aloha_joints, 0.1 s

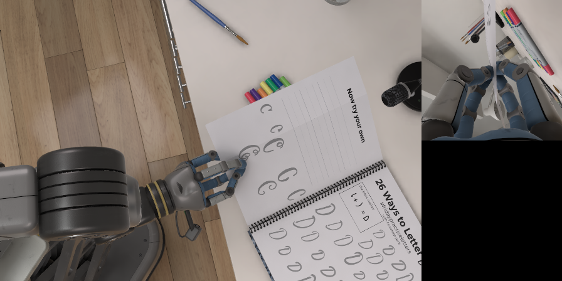R joints 52 82 111 -16 -94 -101, 355 -327 82, 80 -58 -15, 57 82 -12, 0, tips 0 -3 121, 9 0 123, 0 9 123, -9 0 123. Torso joints 253. Camera 205 -365 880, 20 12 -97, 51 -86 0
[0.912, 1.433, 1.944, -0.285, -1.649, -1.756, 0.00, 0.000, -0.003, 0.121, 0.009, 0.000, 0.123, 0.000, 0.009, 0.123, -0.009, 0.000, 0.123, 0.253]

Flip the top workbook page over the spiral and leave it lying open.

[0.820, 1.426, 1.919, -0.163, -1.570, -1.831, 0.00, 0.000, 0.003, 0.117, -0.002, -0.001, 0.117, -0.001, 0.001, 0.119, -0.002, 0.000, 0.119, 0.253]
